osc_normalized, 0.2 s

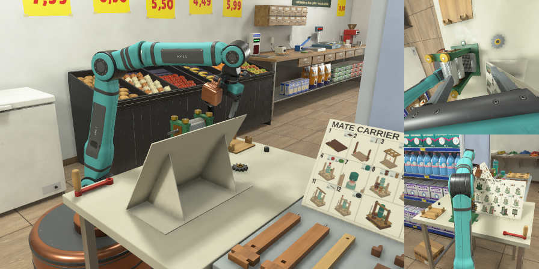R 667 90 1074, -30 13 -95, 94 -13 -31, 86. Base. Camera 1225 -1089 1401, -46 83 -31, 88 48 0

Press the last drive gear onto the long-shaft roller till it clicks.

[0.165, 0.114, -0.149, -0.335, -0.084, 0.040, -0.56, 0.000, 0.000, 0.000]
